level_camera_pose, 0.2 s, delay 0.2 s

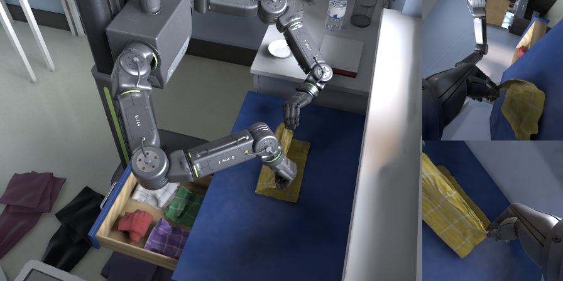R 170 1018 693, -19 98 2, 97 19 -12, 0, tips 10 37 105, 17 42 105, 3 42 107, -11 38 102, -23 40 91. L 224 1018 903, -15 72 -68, 79 51 35, 0, tips 12 -35 106, 17 -43 106, 3 -39 106, -10 -38 102, -23 -40 91. Base. Camera 1217, -2 77 64, 100 3 0
R542754423481598502597519488000t500500500i500500500m500500500r500500500l500500500 L556755476485572432579551535000t500500500i500500500m500500500r500500500l500500500 B500500500

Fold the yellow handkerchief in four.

R549759421471596503595529488000t505523490i499486494m501492495 L562759474485578440561556557000t503474489i500514494m501507496
